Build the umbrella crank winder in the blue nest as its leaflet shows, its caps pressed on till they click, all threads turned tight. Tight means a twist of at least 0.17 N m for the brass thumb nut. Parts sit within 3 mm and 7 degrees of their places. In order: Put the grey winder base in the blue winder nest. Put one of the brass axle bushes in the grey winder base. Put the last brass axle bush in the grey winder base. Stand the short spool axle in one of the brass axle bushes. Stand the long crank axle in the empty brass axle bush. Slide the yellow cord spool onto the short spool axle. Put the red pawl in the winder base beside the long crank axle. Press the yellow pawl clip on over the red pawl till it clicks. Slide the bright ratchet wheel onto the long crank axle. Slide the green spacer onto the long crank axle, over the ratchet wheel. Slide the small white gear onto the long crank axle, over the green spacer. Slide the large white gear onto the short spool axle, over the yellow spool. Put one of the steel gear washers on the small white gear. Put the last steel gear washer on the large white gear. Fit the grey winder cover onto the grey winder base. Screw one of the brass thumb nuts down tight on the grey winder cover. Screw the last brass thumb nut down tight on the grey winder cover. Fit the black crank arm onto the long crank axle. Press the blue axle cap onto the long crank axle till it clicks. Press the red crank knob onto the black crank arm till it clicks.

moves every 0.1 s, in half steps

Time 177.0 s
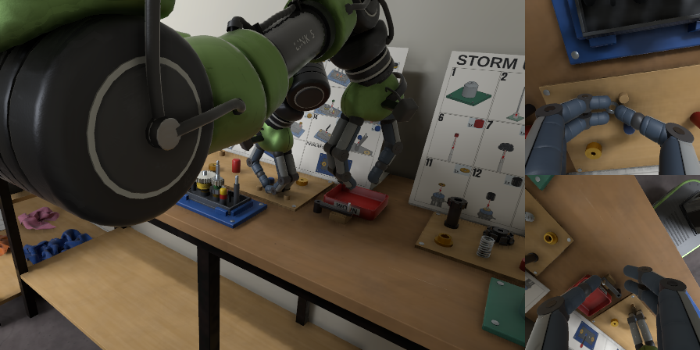C522 R538548377500600500406500466031t500475645i512523646m488523646e475511301 L506573418500600500435500576005t500511629i512489631m488489631e437496382

L498484496500504500500i500502498
L499460498500510500500
L497432499500520500500
L495414498500530500500
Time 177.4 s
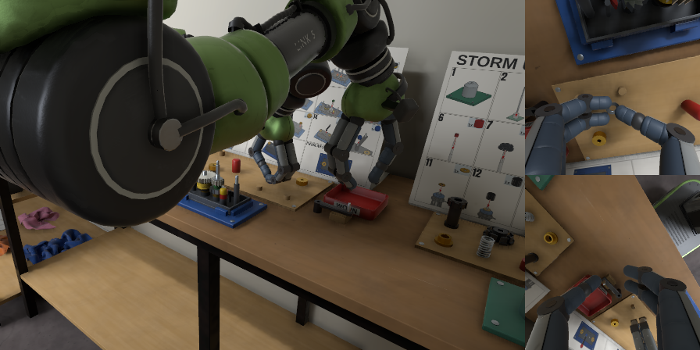C522 R538548377500600500406500466031t500475645i512523646m488523646e475511301 L506566418500600500441500581005t500512629i512490630m488490630e435497381

L487406495500538500500i500500501m500501500
L474410492500542500500
L453430482500544500500
L431452472500546500500i500501499
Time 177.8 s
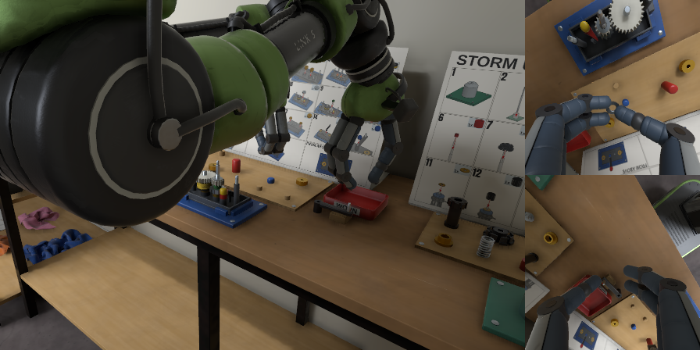C522 R538548377500600500406500466031t500475645i512523646m488523646e475511301 L501552416500600500463500593004t500511629i512490631m488490630e426502378

L409474462500546500500
L395488457500546500500
L388498455501546502500
L396504458501544502500
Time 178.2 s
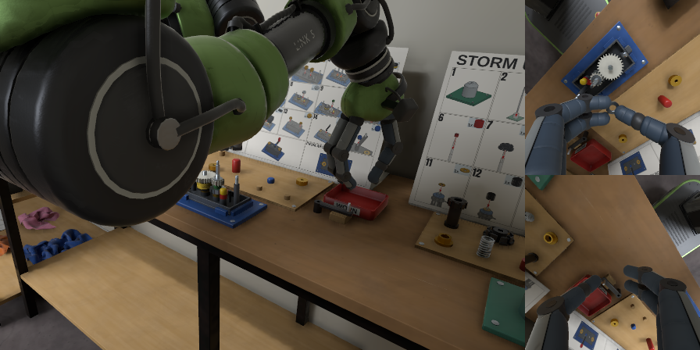C522 R538547377500600500406500466031t500475645i512523646m488523646e475511301 L484550409500600500490500599004t500511629i512490631m488490630e406509372

L420514468500538500500m500500501
L447520480498528501500
L474516490498516501500
L489508496m500501499
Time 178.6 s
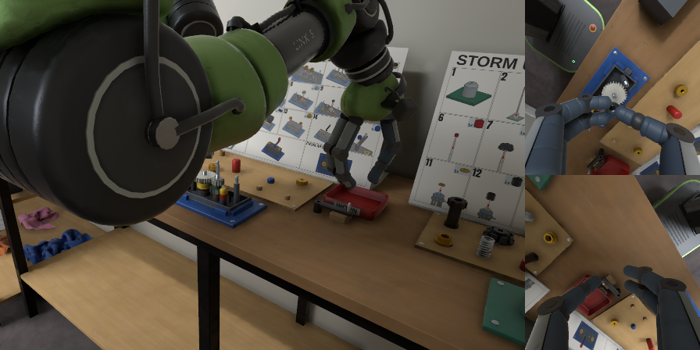C522 R538547377500600500406500466031t500475645i512523646m488523646e475511301 L475552406500600500505500600004t500511629i512490630m488490631e391511369

Li500501500
hold
hold
hold
